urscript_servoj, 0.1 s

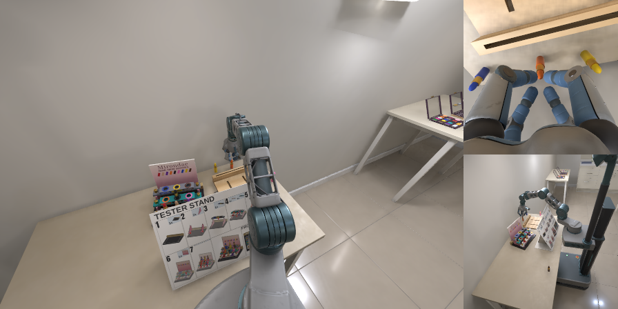R joints 31 -17 47 67 -1 54 -45, 733 -215 98, 20 -4 -98, 84 52 15, 22, tips 0 -20 158, 20 0 158, 0 20 158, -20 0 157. Torso joints 574. Base. Camera 17 126 757, 70 -33 -63, -43 -90 0
servoj([0.5425, -0.2978, 0.8198, 1.1710, -0.0149, 0.9417, -0.7784])
rq_move(221)
set_thumb([0.000, -0.020, 0.158])
set_index([0.020, 0.000, 0.158])
set_middle([0.000, 0.020, 0.158])
set_ring([-0.020, 0.000, 0.157])
set_torso([0.574])
set_base([0.000, 0.000, 0.0000])

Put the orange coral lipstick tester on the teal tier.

servoj([0.5350, -0.2978, 0.8409, 1.1666, 0.0050, 0.9272, -0.7804])
set_thumb([0.000, -0.021, 0.158])
